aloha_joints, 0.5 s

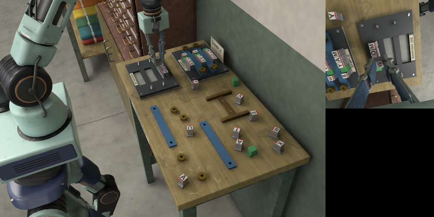R joints -16 37 23 100 -19 47 -45, 451 279 953, -1 0 -100, -100 -5 1, 20. Torso joints 409. Base. Camera 182 -706 1622, 19 71 -68, 94 -34 -9
[-0.279, 0.653, 0.404, 1.744, -0.325, 0.817, -0.782, 0.14, 0.409, 0.000, 0.000, 0.000]

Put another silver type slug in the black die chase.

[-0.387, 0.676, 0.376, 1.794, -0.335, 0.741, -0.622, 0.11, 0.409, 0.000, 0.000, 0.000]
